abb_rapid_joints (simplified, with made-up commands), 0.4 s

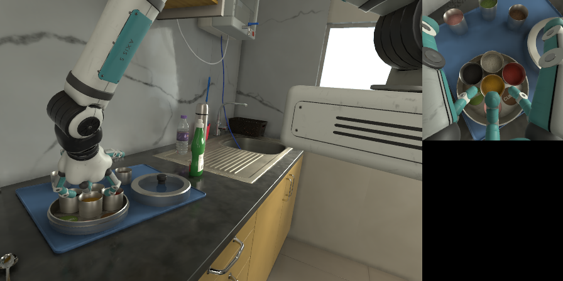R joints -41 59 92 111 -35 93, 609 303 930, 52 -26 -81, -85 -23 -47, 104, tips 0 -118 127, 112 -36 130, 24 33 147, 12 -17 93, -39 -12 147. Torso joints 854. Base. Camera 7 502 1204, 68 -70 -22, -70 -71 9
MoveAbsJ [-41.2,58.9,91.9,110.6,-35.0,92.6], v10, fine, tool0;
g_MoveTo 104.3;
Set_thumb [0.0,-118.4,126.9];
Set_index [111.8,-36.1,129.6];
Set_middle [24.4,33.5,147.2];
Set_ring [12.0,-16.8,93.3];
Set_little [-38.8,-12.1,147.2];
Set_torso [854.4];
Set_base [0.0,0.0,0.0];

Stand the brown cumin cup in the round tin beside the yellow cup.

MoveAbsJ [-35.4,54.6,92.7,113.8,-33.6,83.9], v200, fine, tool0;
g_MoveTo 104.1;
Set_thumb [0.0,-118.2,127.6];
Set_index [112.1,-36.2,129.4];
Set_middle [24.4,33.2,147.2];
Set_ring [12.0,-16.9,94.2];
Set_little [-38.6,-12.1,147.2];
Set_base [-0.1,-0.3,0.0];
